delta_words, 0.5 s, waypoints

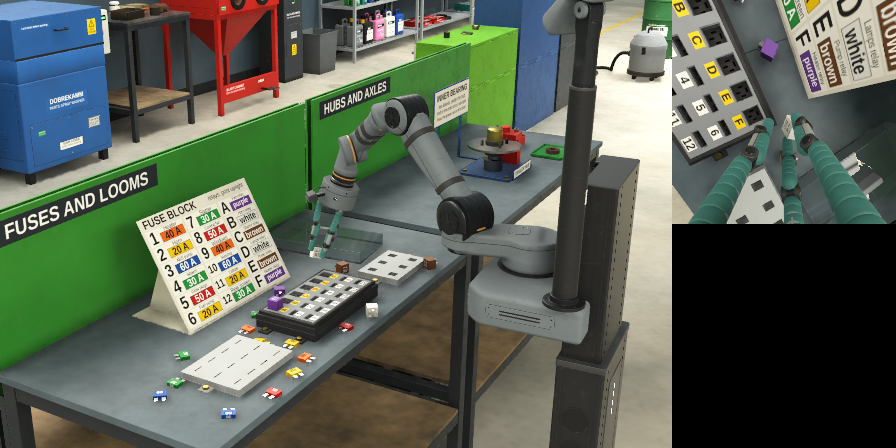R -44 954 2386, -29 96 3, -94 -29 17, 33. Base. Camera 1875, 0 35 94, 100 0 0

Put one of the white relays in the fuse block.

R left 36 up 21 near 91 tipnear 40 cw 18 tipleft 6 close 33 B500500500
